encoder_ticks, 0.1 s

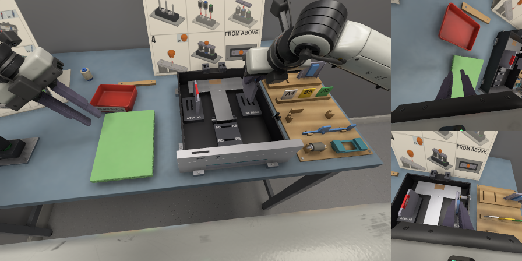R joints 68 51 -64 119 -129 87 61, 540 -212 99, 57 0 -82, 1 -100 1, 12. L joints 68 62 -60 102 -78 86 58, 454 241 84, 1 -43 -90, 35 -85 40, 24. Torso joints 343. Base. Head -6 56. Camera 141 -7 444, 56 -6 -83, -10 -100 0
2824,2623,1316,3404,579,3043,2736,12,2820,2757,1362,3205,1159,3026,2709,24,343,0,0,2048,1984,2685

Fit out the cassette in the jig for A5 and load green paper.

2803,2623,1306,3407,557,3025,2744,0,2820,2757,1362,3205,1159,3025,2708,24,343,0,0,2048,1984,2685
